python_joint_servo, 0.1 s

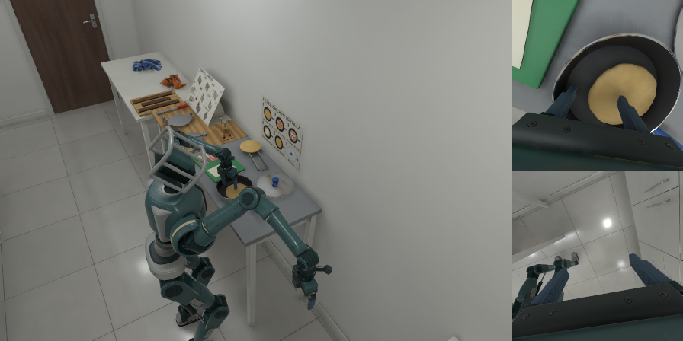R joints 133 8 116 85 41 70 107, 374 -562 183, 0 0 -100, 0 -100 0, 110. L joints 84 75 -91 123 -94 77 -98, 378 292 32, 7 -11 -99, 55 -83 13, 74. Torso joints 405. Base. Camera -101 -1208 1439, 30 71 -64, 92 -39 1
right.servo_j([2.320, 0.145, 2.027, 1.480, 0.715, 1.214, 1.861])
right.gripper.move(0.110)
left.servo_j([1.458, 1.308, -1.594, 2.143, -1.647, 1.347, -1.718])
left.gripper.move(0.074)
torso.move(0.405)
base.move(0.000, 0.000, 0.000)

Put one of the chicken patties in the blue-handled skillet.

left.servo_j([1.462, 1.294, -1.593, 2.138, -1.645, 1.363, -1.709])
